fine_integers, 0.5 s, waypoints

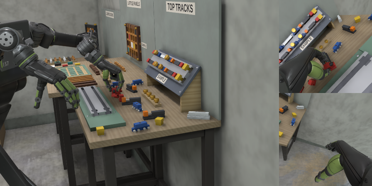R 501 -319 206, 0 1 -100, 96 29 0, 96, tips 15 -12 123, 21 106 124, 4 106 125, -13 107 122, -28 104 102. L 415 263 84, 3 0 -100, -93 -36 -3, 15, tips 15 -32 124, 24 -62 125, 7 -61 125, -10 -41 57, -22 -41 51. Base. Camera 1094 -1170 516, -35 89 -28, 94 35 -6
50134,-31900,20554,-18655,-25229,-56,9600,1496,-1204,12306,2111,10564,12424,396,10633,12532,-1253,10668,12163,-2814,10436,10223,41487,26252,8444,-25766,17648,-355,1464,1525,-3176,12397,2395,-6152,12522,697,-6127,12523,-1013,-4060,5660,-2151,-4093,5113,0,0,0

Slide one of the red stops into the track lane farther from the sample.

50145,-31984,20506,-18648,-25219,-70,9600,1492,-1200,12307,2112,10562,12425,393,10631,12533,-1256,10666,12164,-2816,10434,10224,41722,13769,8430,-26243,16865,-206,0,1718,-5225,11695,2242,-5251,12188,603,-5047,12045,-1020,-4159,5621,-2107,-4089,5094,5,2,-2
